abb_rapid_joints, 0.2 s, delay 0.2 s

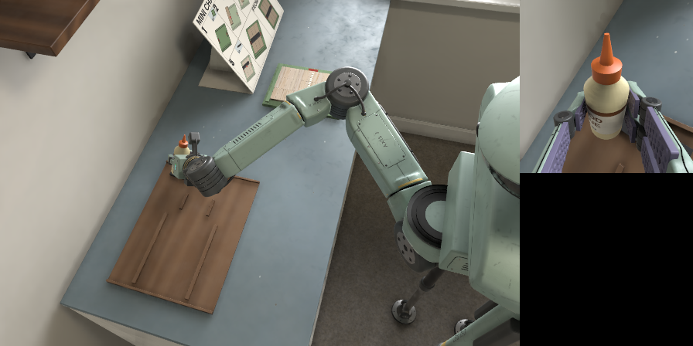R joints 54 106 -96 107 -129 83 129, 862 -117 92, 63 -47 -62, -77 -49 -41, 41. Torso joints 587. Base. Camera 383 414 1031, 23 -49 -84, -95 -30 -8
MoveAbsJ [53.7,105.7,-95.7,107.3,-128.7,82.5,128.6], vmax, fine, tool0;
g_MoveTo 40.8;
Set_torso [586.5];
Set_base [0.0,0.0,0.0];

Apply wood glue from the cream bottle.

MoveAbsJ [35.4,108.5,-107.3,99.6,-133.4,91.2,118.3], vmax, fine, tool0;
g_MoveTo 37.2;
Set_base [-0.2,0.1,0.0];
